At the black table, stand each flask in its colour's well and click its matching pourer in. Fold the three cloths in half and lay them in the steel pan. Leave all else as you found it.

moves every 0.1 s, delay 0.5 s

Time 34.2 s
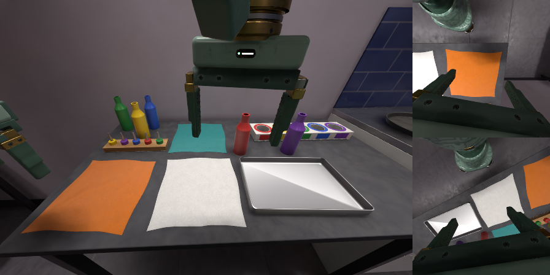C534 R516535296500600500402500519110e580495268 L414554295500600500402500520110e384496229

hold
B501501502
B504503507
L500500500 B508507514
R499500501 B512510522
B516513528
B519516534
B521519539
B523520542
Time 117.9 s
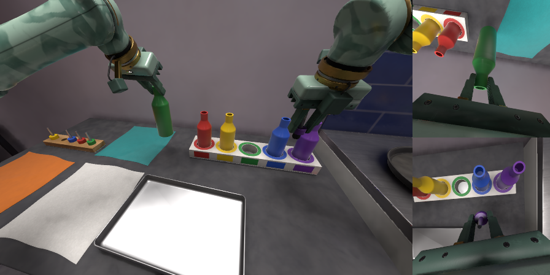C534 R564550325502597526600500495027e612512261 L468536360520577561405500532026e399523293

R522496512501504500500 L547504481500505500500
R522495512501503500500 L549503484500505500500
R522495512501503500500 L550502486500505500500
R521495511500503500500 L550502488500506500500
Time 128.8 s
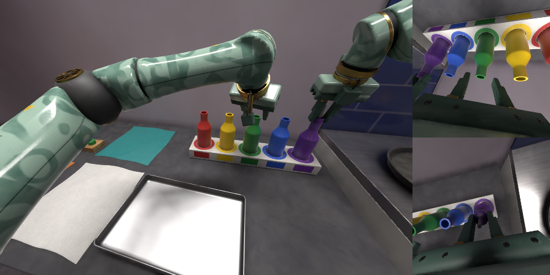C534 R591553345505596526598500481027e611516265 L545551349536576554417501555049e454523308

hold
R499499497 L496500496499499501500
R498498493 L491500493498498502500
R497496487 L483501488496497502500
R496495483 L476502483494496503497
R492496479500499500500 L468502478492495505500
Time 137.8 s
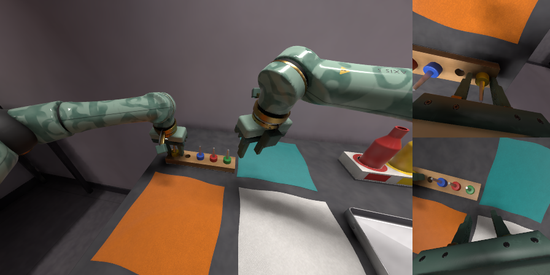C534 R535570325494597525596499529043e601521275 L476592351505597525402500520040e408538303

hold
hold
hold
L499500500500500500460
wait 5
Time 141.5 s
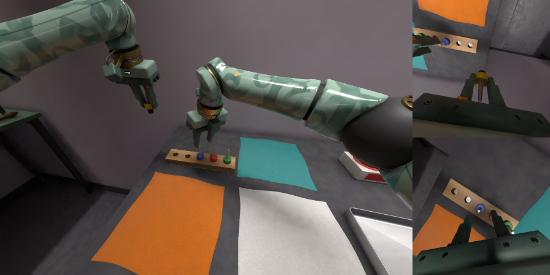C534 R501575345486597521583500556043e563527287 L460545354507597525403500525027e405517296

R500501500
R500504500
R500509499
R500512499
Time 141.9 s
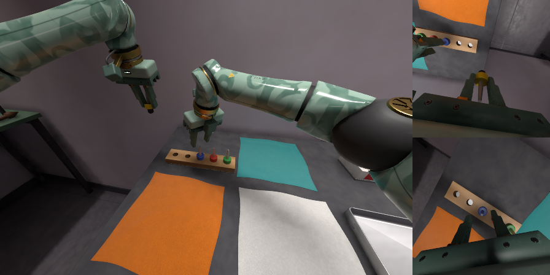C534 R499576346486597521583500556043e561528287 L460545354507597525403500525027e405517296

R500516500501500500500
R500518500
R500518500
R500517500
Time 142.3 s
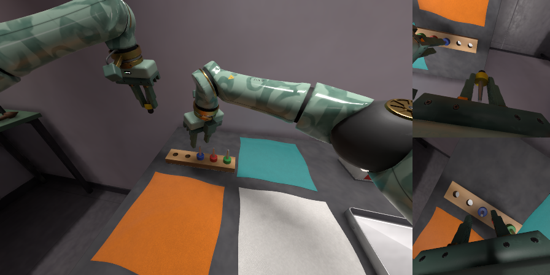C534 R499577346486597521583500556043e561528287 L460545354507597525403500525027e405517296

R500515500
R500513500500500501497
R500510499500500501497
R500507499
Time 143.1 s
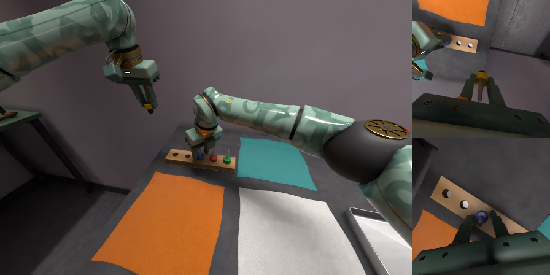C534 R499591347485596522583500556040e562536288 L460545354507597525403500525027e405517296

hold
hold
R500500499500500500460
hold
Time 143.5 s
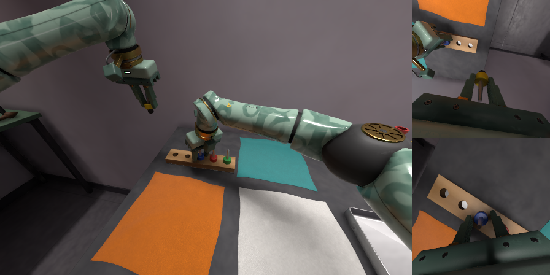C534 R499593347485596522583500556040e563537289 L460545354507597525403500525027e405517296

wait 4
R500498499
R500496499
R500493500
R500491500
R500488499
R501484499
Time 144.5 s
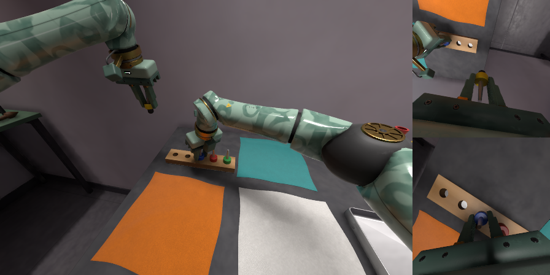C534 R499593347485596522583500556027e563537289 L460545354507597525403500525027e405517296

R503480499
R505477498
R510473497500501500500
R515471496500502500500
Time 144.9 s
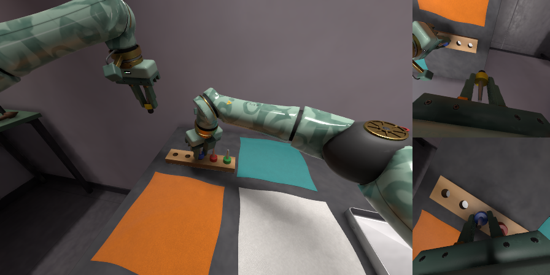C534 R499590347485596522583500556027e563536288 L460545354507597525403500525027e405517296

R522470495500504500500
R529472493500507499500
R536475493500510499500
R540477492500511500500
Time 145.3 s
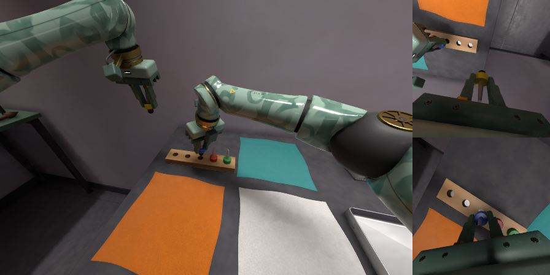C534 R500583346485596522583500556027e563531288 L460545354507597525403500525027e405517296

R542479492499512500500
R544480491499513500500
R544481491500514500500
R544481491500514500500
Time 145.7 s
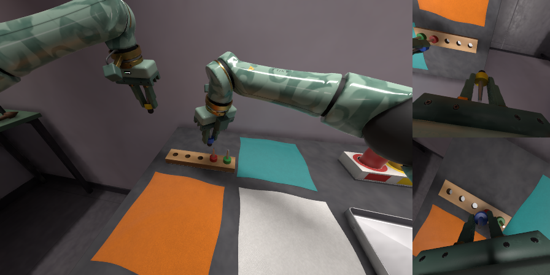C534 R509570345487596523586499551027e571524285 L460545354507597525403500525027e405517296

R545481491499514499500
R545481491499514499500
R543482491500513500500
R542482492500513500500
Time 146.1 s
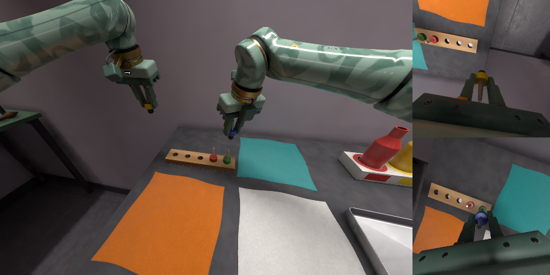C534 R527562341491596525594500535027e585518280 L460545354507597525403500525027e405517296

R536485492499511499500
R529487494500509499500
R520491496500507500500
R513494497500504500500
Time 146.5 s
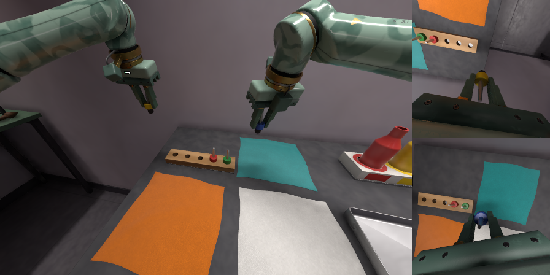C534 R546553338496596527599500515027e598513273 L460545354507597525403500525027e405517296

R506497498
hold
hold
hold
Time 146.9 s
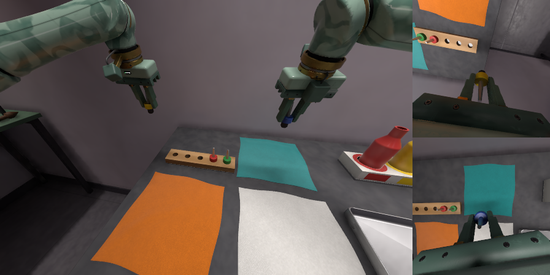C534 R560548335500596527600500501027e605510266 L460545354507597525403500525027e405517296

hold
hold
R499499500
hold
hold
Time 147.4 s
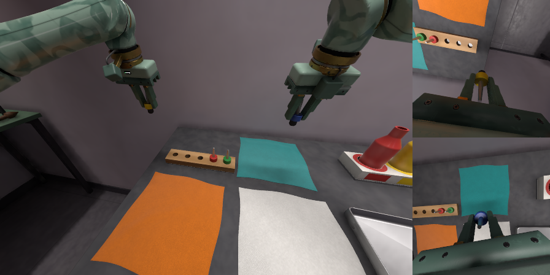C534 R564546334501596527600500496027e607509264 L460545354507597525403500525027e405517296

hold
B500499500
B500494500
B500487500
B500479500
B500472500
B500466500
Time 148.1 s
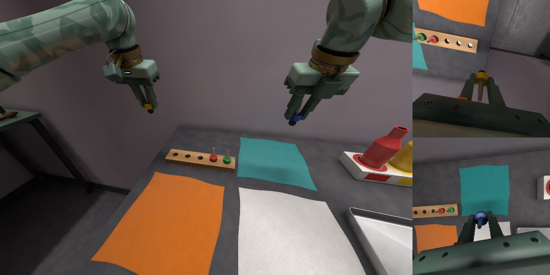C534 R564546334501596527600500496027e607509264 L460545354507597525403500525027e405517296

B501459500
B501453501
B500448501
B500443500
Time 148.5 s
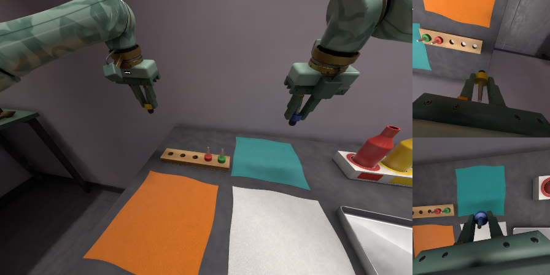C534 R564546334502596527600500496027e605509264 L460545354507597525403500525027e404517296

B501439500
B501435500
B501432501
B500430501
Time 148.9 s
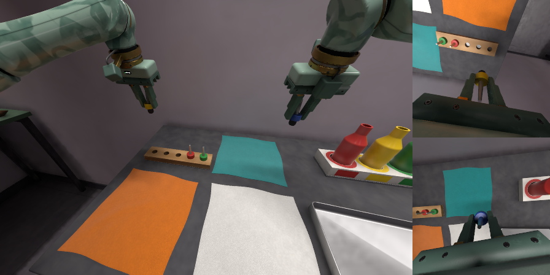C534 R564546334501596527600500496027e604509265 L460545354507597525403500525027e403517296

B500429500
B501429500
B501429501
B501429501
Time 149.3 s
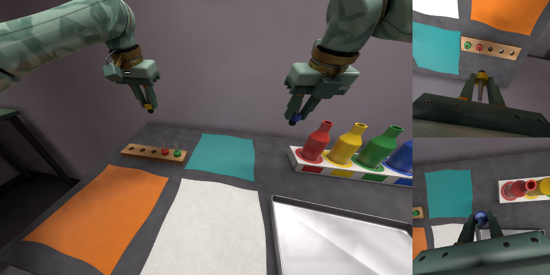C534 R564546334501596527600500496027e603509265 L460545354507597525403500525027e402517296

B500430500
B500433500
B501437500
B501440500
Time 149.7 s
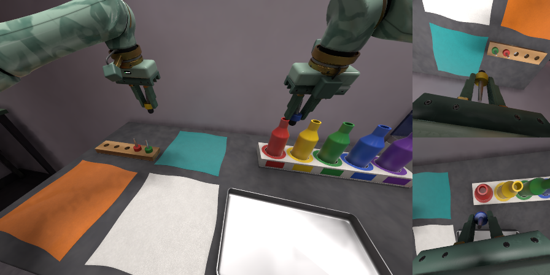C534 R564546334501596527600500496027e603509265 L460545354507596525403500525027e401517296

B500444500
B500450501
B501455501
B501461500
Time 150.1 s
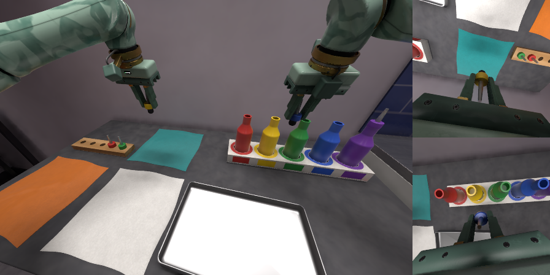C534 R564546334501596527600500496027e606509264 L460545354506597525403500525027e405517296

B500468500
B500474500
B500481500
B500489500
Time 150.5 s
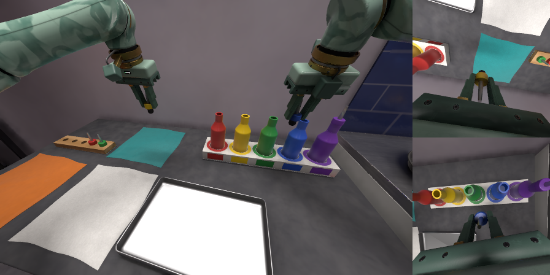C534 R564546334501596527600500496027e604509265 L460545354506596525403500525027e402517296

hold
hold
hold
R500499499500501500500
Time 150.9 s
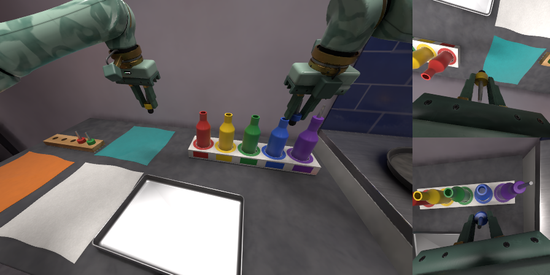C534 R564546334501596527600500496027e605509265 L460545354506597525403500525027e404517296

hold
hold
hold
R500499501 L504499500
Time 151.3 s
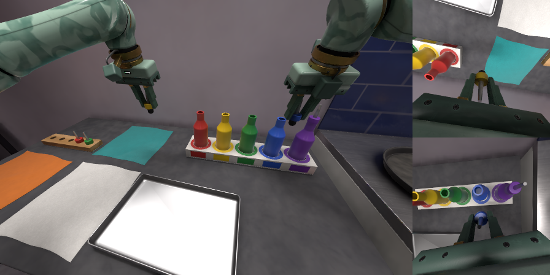C534 R564546334501596527600500496027e607509264 L460545354507597525403500525027e405517296

R501499503 L510499500500501500500
R501500506 L519499501500503500500
R501500509 L526499501500504500500
R502500512 L534499502500505500500
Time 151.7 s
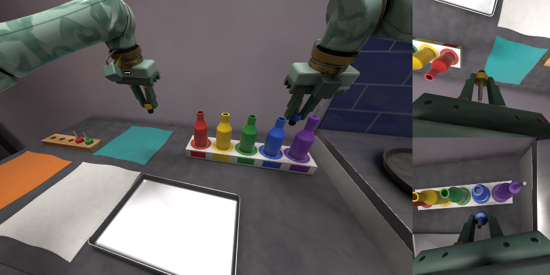C534 R564546334502596527600500495027e607509264 L460545354507597525403500525027e405517296

R502500513 L540498503501506500500
R502500512 L544498504501506500500
R502500511 L545499504501506499500
R501499508 L545499503500507499500
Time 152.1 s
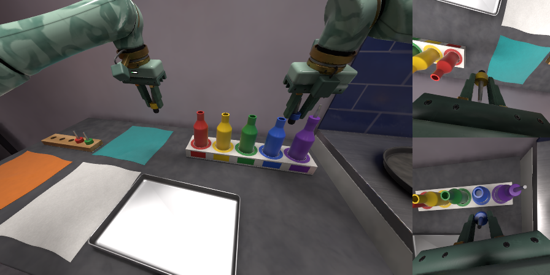C534 R564546337502596527600500495027e606509265 L466545354507597525404500528027e408517297

R500499504 L545498503500507500500
R500499501 L544498503501506500500
L543499503501506499500
L537499503501506499500
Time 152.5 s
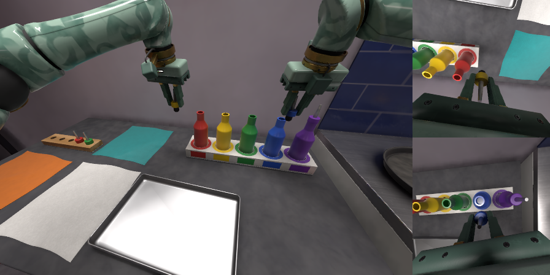C534 R565546342502596526600500495027e602510268 L483544356509597524407500536027e421515302

L530499502501504500500
L521499501501503500500
L513499500
L506499500
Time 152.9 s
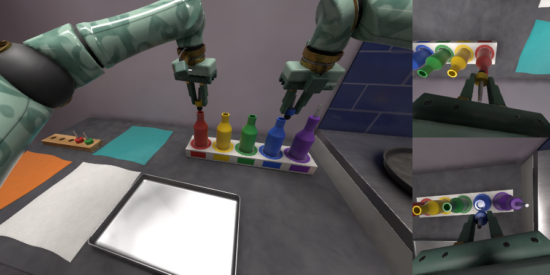C534 R566546344502596527600500495027e600510269 L502544358511597523410500545027e438514305

hold
hold
hold
hold
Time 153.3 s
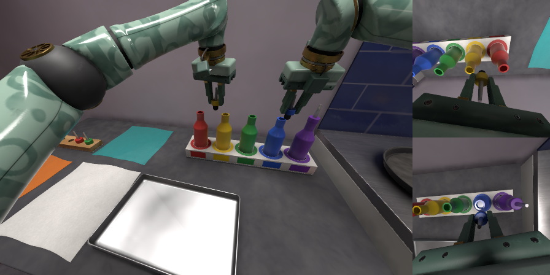C534 R566546344502596527600500495027e600510269 L514544358513597522413500550027e451515306

hold
R500499499 L500498499
hold
hold
R500499499
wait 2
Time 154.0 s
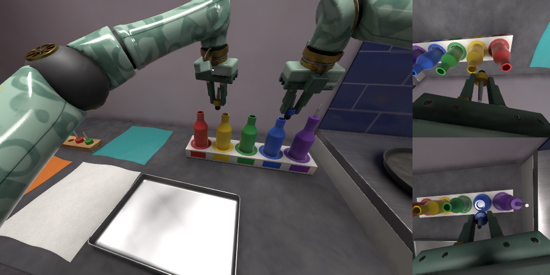C534 R566546344502596527600500495027e601510269 L515544359513597523413500550027e453515306

R500499500 L501499499
R500500501 L502500499
R500500502500501500500 L503500499
R500500504 L505501499
R500500506 L507501498
R500501507 L508501498
R500501507 L508501498500501500500
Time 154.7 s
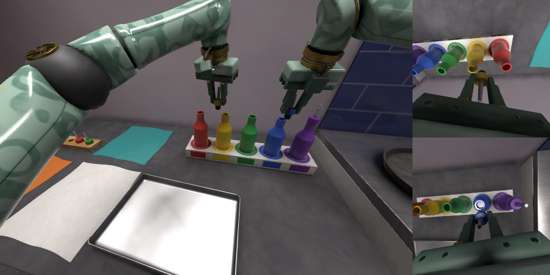C534 R566546344502596527600500495027e601510269 L516544359513597523413500550027e453515305

R500501507 L508502498
R500501506 L507502499
R500501505 L506503499
R500501503 L504502499
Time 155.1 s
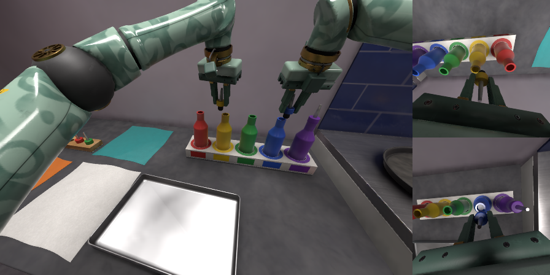C534 R566546346502596527600500494027e599510270 L518545358513597522413500550027e455515305

R500501502 L502502499
R500501500
L500501499
hold
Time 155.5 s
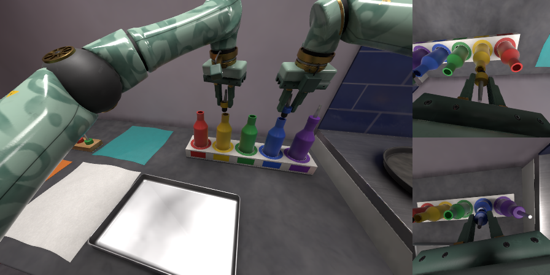C534 R566547350502596527600500494027e597511272 L521546358513597522414500551027e458516305

hold
hold
R500500500
L500500499
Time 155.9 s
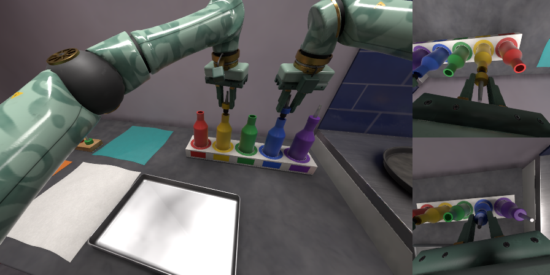C534 R566548350502596527600500494027e596512273 L522547358513597522414500551027e459516305

R500502499 L500501499
R499503499 L499503499
R500503499499500500500 L499504499
R500504500 L500504499500499499500
R500505500 L500504499
R499505499 L500505499
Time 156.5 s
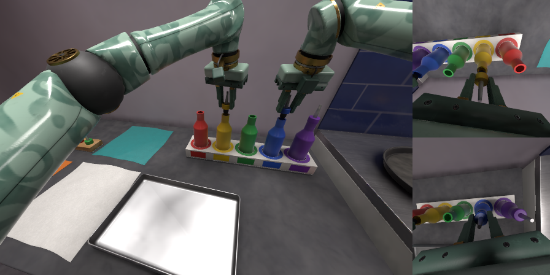C534 R566548351502596527600500494027e596512273 L522547358513597522414500551027e459516305

R500505499 L500505499
R500506499 L500505499
R500505499 L500505499
R500504500 L500505499
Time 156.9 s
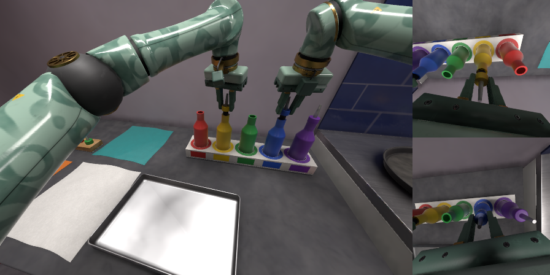C534 R566550351502597526600500494027e596512273 L522549358514597522413501550027e458517306

R500504500 L500505499
R500505500 L500505500
R500507501 L500507501
R500508501 L501508501
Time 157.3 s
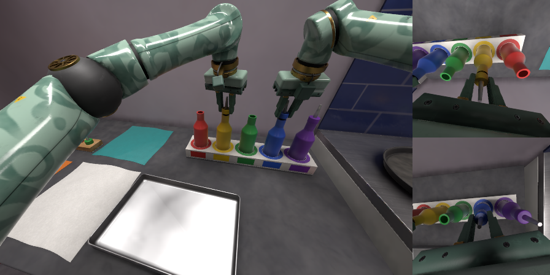C534 R566552351502597526600500494027e597514273 L522551358514596522413501550027e457519306

R500509501 L501509501
R501510501 L501510501
hold
R501510502 L501510501
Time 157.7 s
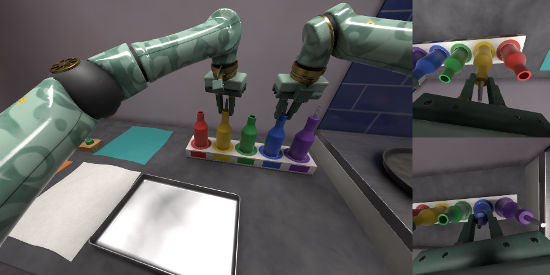C534 R566554351502596527600500494027e598515274 L522553358514596523413501550027e456520307

hold
hold
R500507501 L501507501
R500504501 L501504501
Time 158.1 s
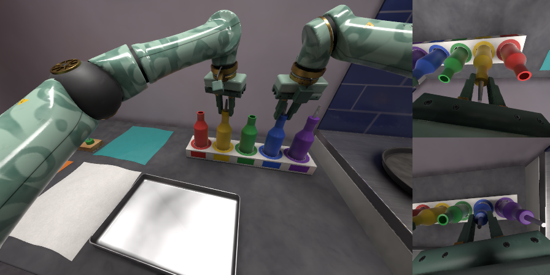C534 R566554351502596527600500494027e598515274 L522553358514596523413501550027e456520308

R501502501 L501502500
R500500500 L500499499
R500498499 L500498499
R500497499500500500500 L500497499499500500500
R500496499 L500495498
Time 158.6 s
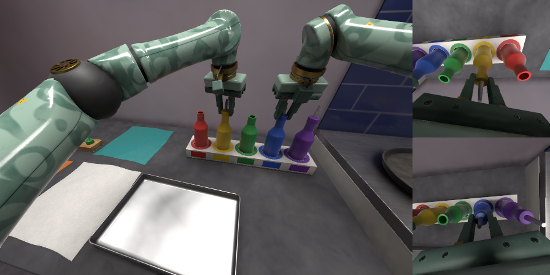C534 R566554351502596527600500494027e598515274 L522553358514596523413501550027e456520308

R500495499 L500494498
hold
hold
hold
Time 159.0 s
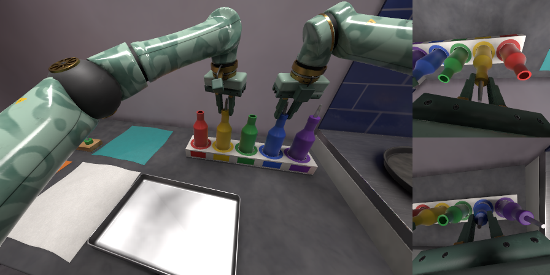C534 R566553350502597526600500494027e598514273 L522552358514596522413501550027e456519307

L500500499
R499500499 L500501499
R499501499 L500502499
R500502499 L499502499
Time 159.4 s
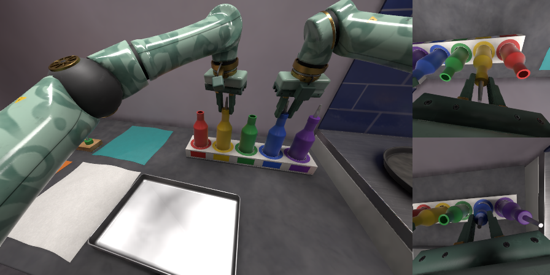C534 R566552351502597526600500494027e597514273 L522551357514597522413501550027e457519306

hold
hold
hold
R500499499500500500519 L500499499500500500519
hold
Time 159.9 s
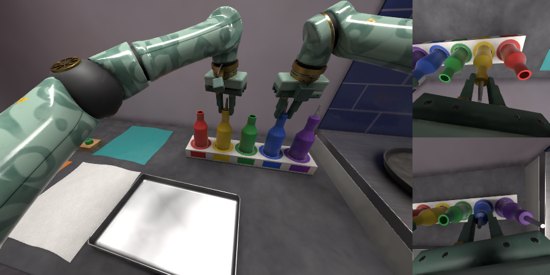C534 R566553351502597526600500494027e597514273 L522552358514597522413501550027e457519306

hold
hold
hold
hold
R499499496 L498499496
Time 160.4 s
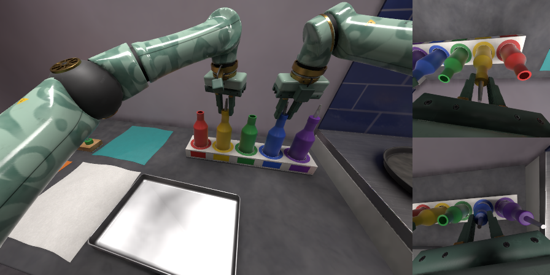C534 R566553351502597526600500494033e598514273 L522553358514597522413501550029e456519307

R499498492 L497498493
R499496487 L494496489
R499495482 L491496484
R496495477500499500500 L486496480
R493496474 L481497479
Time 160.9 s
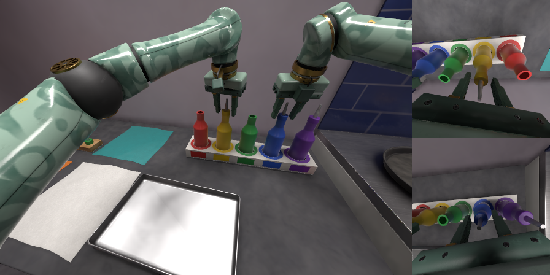C534 R566553351502597526600500494046e598514273 L522553358514597522413501550046e456519307

R486499473500497500500 L474499480500499500500
R479502474500495500500 L468503482499497500500
R472506475499493500500 L460507486499496500500
R467509477499492500497 L455510490499496501500
